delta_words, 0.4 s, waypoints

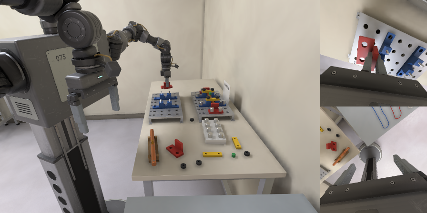R -166 221 421, 0 100 0, -42 0 -91, 110. L 25 472 1356, 0 100 -1, 13 -1 -99, 12. Camera 611, -3 43 90, 100 6 0

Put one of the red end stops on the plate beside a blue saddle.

R right 2 down 1 tipaway 0 L left 16 down 62 away 24 cw 8 close 12
